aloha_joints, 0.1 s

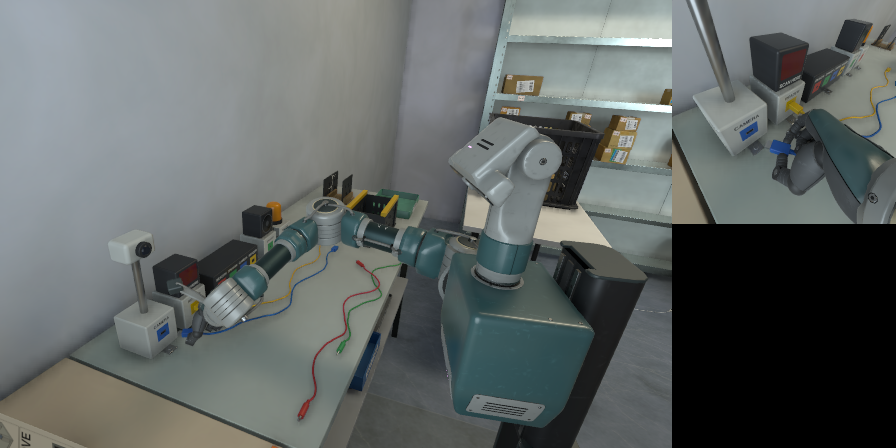R joints 94 22 -104 92 -129 95 -24, 650 -67 46, 47 14 -87, 27 -96 -1, 6, tips 18 32 106, 18 61 108, 6 44 64, -10 41 58, -22 41 52. Torso joints 656. Base. Camera 252 550 630, 12 -91 -39, -99 -15 5
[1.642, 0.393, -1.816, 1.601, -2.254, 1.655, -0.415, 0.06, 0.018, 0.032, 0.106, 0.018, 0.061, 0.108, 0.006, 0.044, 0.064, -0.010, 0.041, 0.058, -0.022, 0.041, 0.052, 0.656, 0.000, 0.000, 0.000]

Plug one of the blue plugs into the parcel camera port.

[1.626, 0.312, -1.793, 1.496, -2.205, 1.754, -0.327, 0.00, 0.017, 0.033, 0.105, 0.019, 0.057, 0.106, 0.006, 0.044, 0.064, -0.010, 0.042, 0.057, -0.021, 0.040, 0.053, 0.656, 0.000, 0.000, 0.000]
